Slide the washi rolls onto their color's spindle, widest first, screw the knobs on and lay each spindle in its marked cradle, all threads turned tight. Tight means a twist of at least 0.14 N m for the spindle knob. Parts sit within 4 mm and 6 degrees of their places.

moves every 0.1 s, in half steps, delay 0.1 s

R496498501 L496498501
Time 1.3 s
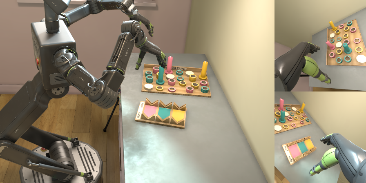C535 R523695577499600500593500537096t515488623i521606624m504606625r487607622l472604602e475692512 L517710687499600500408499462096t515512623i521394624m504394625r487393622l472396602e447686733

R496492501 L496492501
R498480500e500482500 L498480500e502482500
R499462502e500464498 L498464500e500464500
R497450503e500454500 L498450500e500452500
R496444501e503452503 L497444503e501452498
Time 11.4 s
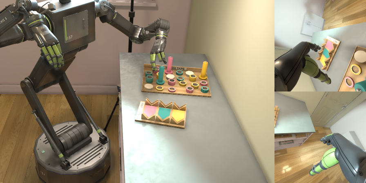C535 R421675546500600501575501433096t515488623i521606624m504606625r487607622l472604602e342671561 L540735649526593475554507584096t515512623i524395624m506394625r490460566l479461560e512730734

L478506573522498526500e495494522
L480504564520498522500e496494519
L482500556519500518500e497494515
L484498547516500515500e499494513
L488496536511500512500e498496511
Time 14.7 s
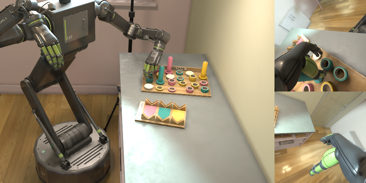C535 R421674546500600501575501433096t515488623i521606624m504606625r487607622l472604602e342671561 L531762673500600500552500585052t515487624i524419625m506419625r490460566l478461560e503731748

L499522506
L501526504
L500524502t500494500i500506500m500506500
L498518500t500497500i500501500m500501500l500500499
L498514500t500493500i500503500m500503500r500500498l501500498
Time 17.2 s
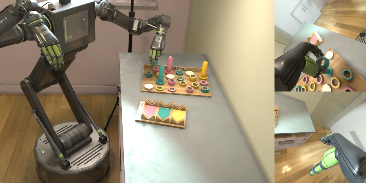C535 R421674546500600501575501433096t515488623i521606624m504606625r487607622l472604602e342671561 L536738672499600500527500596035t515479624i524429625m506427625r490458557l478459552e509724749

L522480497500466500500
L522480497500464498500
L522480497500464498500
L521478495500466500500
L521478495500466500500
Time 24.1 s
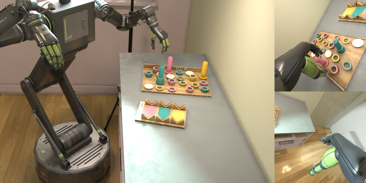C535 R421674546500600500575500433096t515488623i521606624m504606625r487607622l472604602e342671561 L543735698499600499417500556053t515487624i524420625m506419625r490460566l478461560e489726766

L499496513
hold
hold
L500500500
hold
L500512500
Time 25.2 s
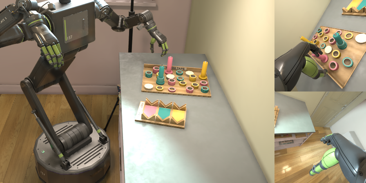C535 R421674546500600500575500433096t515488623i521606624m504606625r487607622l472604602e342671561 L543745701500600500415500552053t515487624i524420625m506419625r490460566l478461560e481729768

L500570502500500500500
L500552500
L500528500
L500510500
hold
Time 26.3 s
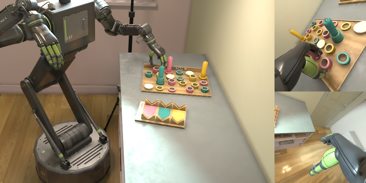C535 R421674546500600500575500433096t515488623i521606624m504606625r487607622l472604602e342671561 L542765700500600500414500552053t515487624i524420625m506419625r490460566l478461560e472735766

L500520500t500497500i500501500m500501500
L500514500t500493500i500503500m500503500r500500498l501500499
Lt500496500i500505500m500505500r500499500l501500500
Lt500496500i500505500m500505500
Lt500497500i500505500m500505500r500500501
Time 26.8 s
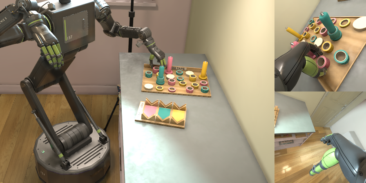C535 R421674546500600500575500433096t515488623i521606624m504606625r487607622l472604602e342671561 L543770700500600500414500552042t515481624i524424625m506424625r490460565l479461559e470736765

Lt500499500i500501500m500501500
Lt500495499i500502499m500502499r500500499l500500499
L502500500t501489498i499504499m500504498r500500497l500500497
Lt501487497i499505499m500506498
Lt501489498r500500497
L500498500t500489498i500507499m500507499r500500497l501500498
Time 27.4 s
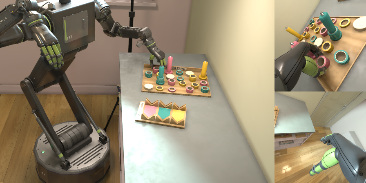C535 R421674546500600500575500433096t515488623i521606624m504606625r487607622l472604602e342671561 L543770700500600500414500552036t515478624i523428625m506427625r490460564l479461557e470736765

Lr500500497l501499498
L500488500r500500497l501499498
L500472500t501488498i499505499r500500497l500500498
L500448500
L502422500r500499497l500500498
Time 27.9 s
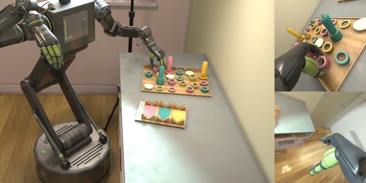C535 R421674546500600500575500433096t515488623i521606624m504606625r487607622l472604602e342671561 L543766700500600500414500552035t515478624i524429625m506427625r491460559l479460554e472735766

L510410500500498500500
L521408501500496502500
L537412502500492502500r499499499l500499499
L554420502500488500500
L566430503500484500500
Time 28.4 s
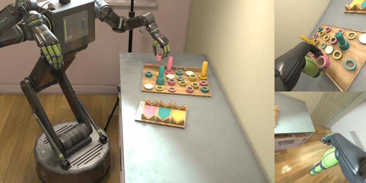C535 R421674546500600500575500433096t515488623i521606624m504606625r487607622l472604602e342671561 L547744700500600500413500549035t515478624i524429625m506427625r490459557l479460552e485728766

L575442503500484500500r500499499l500499499
L566464501500486500500
L546492502500490500500
L523508501500494498500
L508506500
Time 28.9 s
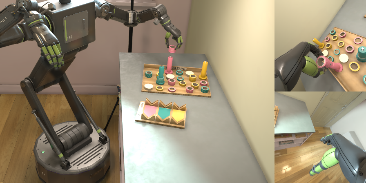C535 R421674546500600500575501433096t515488623i521606624m504606625r487607622l472604602e342671561 L565733700499600501407499537035t515478624i524429625m506427625r490458556l478458551e501717764

hold
L498498500
hold
L493506497
L482518494
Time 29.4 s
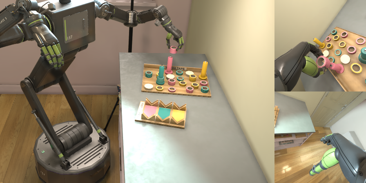C535 R421674546500600500575501433096t515488623i521606624m504606625r487607622l472604602e342671561 L566734700500600500407500536035t515478624i524429625m506427625r490458556l478458551e501717764

L478528493e482512504
L485532495
L493530497
L498524500
L500528500
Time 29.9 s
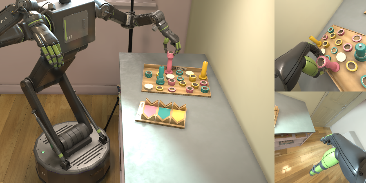C535 R421674546500600500575501433096t515488623i521606624m504606625r487607622l472604602e342671561 L562741699500600500407500536035t515478624i524429625m506427625r490458556l478458551e497721764

L500540500
L500550500
L500556500
L500558500
L500558500
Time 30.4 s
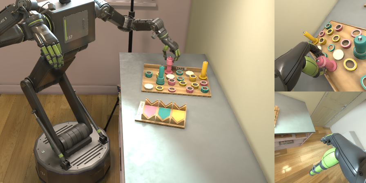C535 R421674546500600500575501433096t515488623i521606624m504606625r487607622l472604602e342671561 L562756699500600501407500536035t515478624i524429625m506427625r490458556l478458551e491727763

L500550500
L500540500
L500524500t500494499i500502500m500503499
L500510502t500499500i500501500m500501500
Lt500502500i500498500m500498500
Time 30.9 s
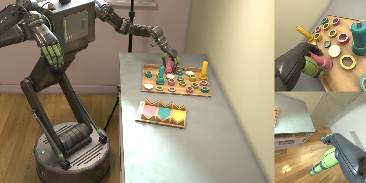C535 R421674546500600500575501433096t515488623i521606624m504606625r487607622l472604602e342671561 L562765699500600501407500536036t515479624i524428625m506427625r490458556l478458551e488730762

Lt500504500i500496500m500496500
Lt500507500i500492500m500492500r500501502l500501501
Lt500507500r500503503l501503503
Lt500504500m500497500r500501506l500501504
Lr500501504l500501503
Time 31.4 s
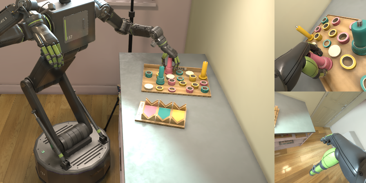C535 R421674546500600500575501433096t515488623i521606624m504606625r487607622l472604602e342671561 L562765699500600501407500536052t515486624i524421625m507419625r490460558l478460553e488730763

Lr500500503l500499504
Lr500500502l501501504
Lr500500502l501501504
Lr500500502
Lr500500502
L498488500r500500502
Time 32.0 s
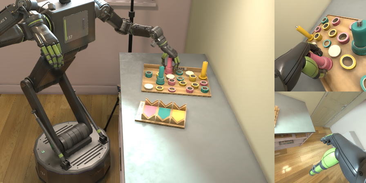C535 R421674546500600500575501433096t515488623i521606624m504606625r487607622l472604602e342671561 L562765699500600501407500536052t515487624i524420625m507419625r490460564l479461559e488730763

L498470500
L500446500
L500422500
L507408496500498502500
L522408489500496502500
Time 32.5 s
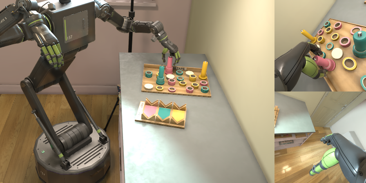C535 R421674546500600500575501433096t515488623i521606624m504606625r487607622l472604602e342671561 L562755699500600501407500536052t515487624i524420625m507419625r490460566l479461559e492727763

L544430475500494500500
L567460464498490500500
L583488458498488500500
L586508457500488500500
L583526458500488498500
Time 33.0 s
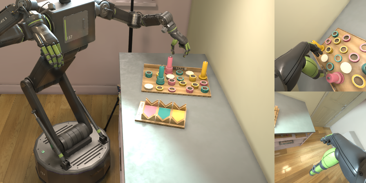C535 R421674546500600500575500433096t515488623i521606624m504606625r487607622l472604602e342671561 L576740692499600500405499530052t515487624i524420625m507419625r490460566l479461559e509716756

L577544459498488499500
L564560465498490499500
L545576473500494498500
L527576483
L511564493500498498500
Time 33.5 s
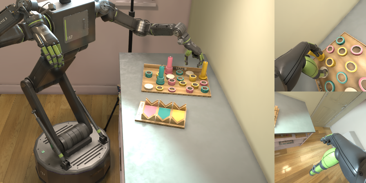C535 R421674546500600500575501433096t515488623i521606624m504606625r487607622l472604602e342671561 L595753682499600500402499520052t515487624i524420625m507419625r490460566l479461559e517721738

L502540500
L498518500
hold
hold
hold
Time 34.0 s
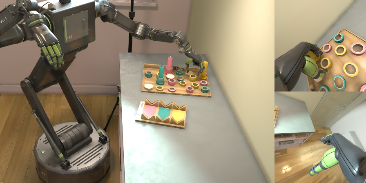C535 R421674546500600500575501433096t515488623i521606624m504606625r487607622l472604602e342671561 L596762681500600500402500520052t515487624i524420625m507419625r490460566l479461559e515725735

hold
L500510500
L502522501
L500528502
L500526502t500494500i500506500m500506500
L499520502t500498500i500501500m500501500
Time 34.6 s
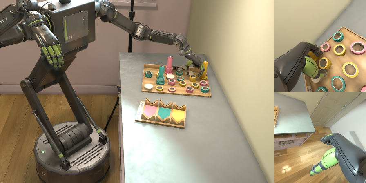C535 R421674546500600501575501433096t515488623i521606624m504606625r487607622l472604602e342671561 L597767681500600500402500520052t515487624i524420625m507419625r490460566l479461559e515726735

L498514500t501493500i500503500m500503499r500500499l500500499
Lt500496500i500505500m500505500r500500501l500500501
Lt500496500i500505500m500505500l500500501
Lt500496500i500505500m500505500
Lt500501500i499500500m500501500
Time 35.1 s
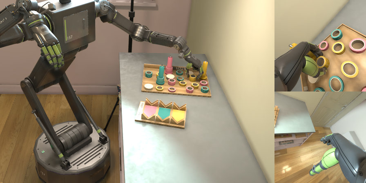C535 R421674546500600501575501433096t515488623i521606624m504606625r487607622l472604602e342671561 L597770681500600500402500520039t515480624i524427625m506426625r490460566l479461560e514727734

Lt500496499i500502499m500502499r500500499l500500499
Lt500491498i499504499m500504498r500500497l501500497
Lt501487497i500505499m500506498
Lt501489498r500500497l501500497
L500496502t501489498i500505499m500507499r500500497l501500497
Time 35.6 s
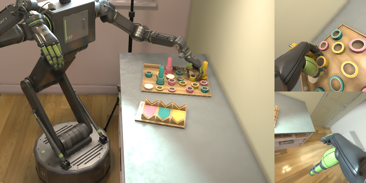C535 R421674546500600501575501433096t515488623i521606624m504606625r487607622l472604602e342671561 L597770681500600500402500520034t515478624i524429625m507427625r490460564l479461558e514727734

L500480502r500500497
L498460500t500489498i499506499r500500497l500500498
L498434500r500500497l500500498
L499416502
L503406505500502500500t500491499i500504500m499505499r500499498l500499498
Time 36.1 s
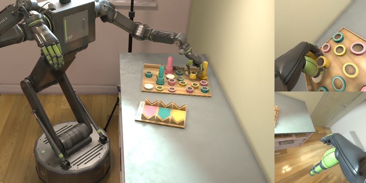C535 R421674546500600501575501433096t515488623i521606624m504606625r487607622l472604602e342671561 L597762681500600500402500520033t515478624i524430625m507428625r491460560l479461554e516725735

L510408508500504500500t500493499i500503500m499504499
L528416514500508500500r499499498
L546426522500512500500r499499499l500499499
L562444529500516500500
L569462533500518500500
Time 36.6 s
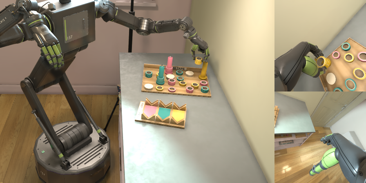C535 R421674546500600501575501433096t515488623i521606624m504606625r487607622l472604602e342671561 L605738684500600500404500527034t515478624i524430625m506428625r490459557l479459552e524713731

L560478527500514500500t500490498i499504499m500505498r500498499l500499499
L541488519500510498500t500489498m500506498
L521494510500506498500t501488498i499505499
Lt501487498i500506499m500507499
Lt500490498i500505499m500506499
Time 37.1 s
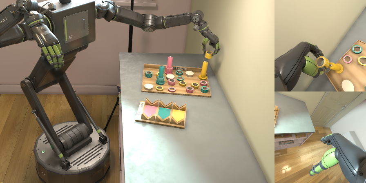C535 R421674546500600500575501433096t515488623i521606624m504606625r487607622l472604602e342671561 L617734689499600500407499537033t515478624i523430625m506428625r490457556l478458551e528706726

Lt500492499i500504499
L496500501m500505498
L487512497t500493499
L478522493i499502500m500504499
L480528494
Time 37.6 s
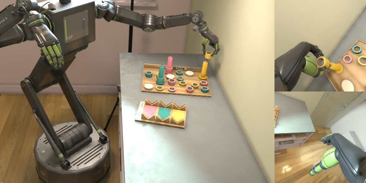C535 R421674546500600501575501433096t515488623i521606624m504606625r487607622l472604602e342671561 L615736688500600500407500537034t515479625i524431625m506429625r490457556l478458551e527709728

L489528498t500491498
L496526499
L498524499
L498534500t500493499i500504499l500500501
L500546500
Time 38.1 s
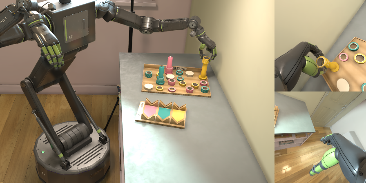C535 R421674546500600501575501433096t515488623i521606624m504606625r487607622l472604602e342671561 L613744688500600500407500536034t515478624i523430625m506428626r490457556l478458551e525713729

L500552500
L499554502t500491498l501500500
L499556502
L500554500
L500544500
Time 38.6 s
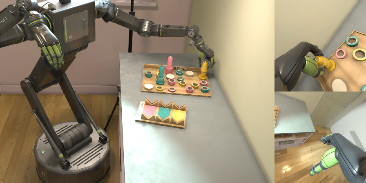C535 R421674546500600501575501433096t515488623i521606624m504606625r487607622l472604602e342671561 L613758688499600500407499537034t515478624i524430625m506428626r490457556l478458552e523717728

L498532500t500493499i499503499
L498516500t500498500i500501500m500501500
Lt500501500i500499500m500499500
Lt500503500i500497500m500497500
L498496500t500505500i500495500m500495500
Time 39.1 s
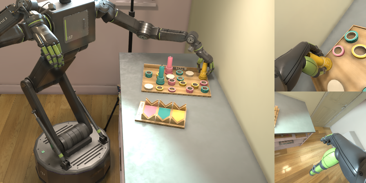C535 R421674546500600501575501433096t515488623i521606624m504606625r487607622l472604602e342671561 L614766688499600500407499537036t515479624i524430625m506427626r490457556l478458551e522719726

Lt500508500i500490500m500492500r500501502l500500502
Lt500506500i500492500r500502506l501502505
Lm500497499r500501504l500501503
Ll501503504
Lr500500502l500502503
